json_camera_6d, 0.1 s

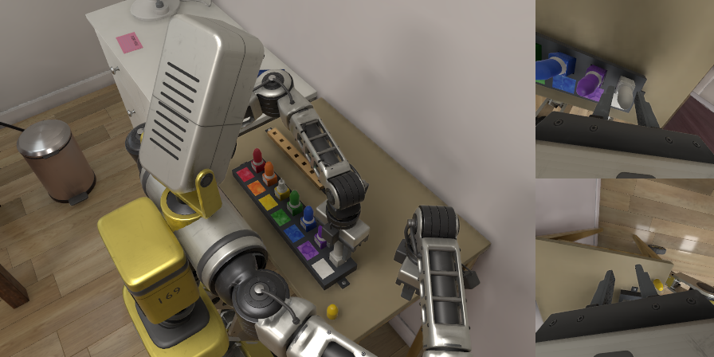R 284 210 891, 6 65 76, -55 66 -51, 37. L 161 158 1021, 6 64 76, 66 55 -52, 37. Base. Camera 962, -6 -65 -76
{"right": {"position": [0.284, 0.210, 0.891], "rotation": [0.832, 0.387, -0.397, -0.551, 0.657, -0.515], "gripper": 0.037}, "left": {"position": [0.161, 0.158, 1.021], "rotation": [0.750, -0.534, 0.391, 0.659, 0.547, -0.516], "gripper": 0.037}, "base": [0.000, 0.000, 0.000]}

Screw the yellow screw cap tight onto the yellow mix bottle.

{"right": {"position": [0.284, 0.210, 0.891], "rotation": [0.832, 0.387, -0.397, -0.551, 0.657, -0.515], "gripper": 0.037}, "left": {"position": [0.161, 0.156, 1.019], "rotation": [0.751, -0.533, 0.390, 0.658, 0.549, -0.516], "gripper": 0.037}, "base": [0.000, 0.000, 0.000]}
